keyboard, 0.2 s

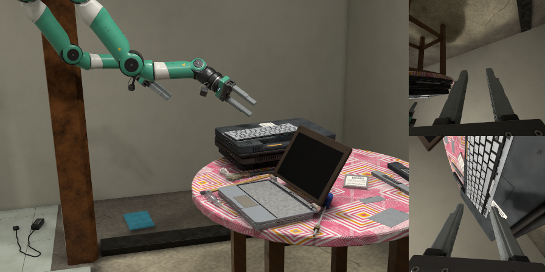R 146 443 1851, 74 51 -44, -24 81 54, 46. L -177 497 2344, 76 63 -16, 23 -4 97, 31. Base. Camera 621, -1 28 96, 100 3 0

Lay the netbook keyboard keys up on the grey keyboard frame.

R> a3 r21 w8 k7 l3
